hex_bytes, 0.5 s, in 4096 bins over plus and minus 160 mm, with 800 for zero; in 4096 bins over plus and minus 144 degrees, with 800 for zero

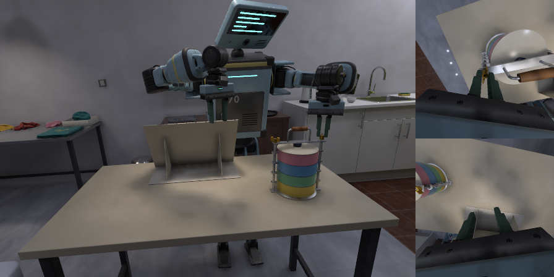R 30 157 767, 0 100 1, -90 1 -44, 42. L 414 234 778, -1 100 -1, -91 -1 41, 14. Base. Camera 1287, -1 29 96, 100 5 0

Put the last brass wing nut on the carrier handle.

8008008008008008009E78048058017FD801928FF2800800800
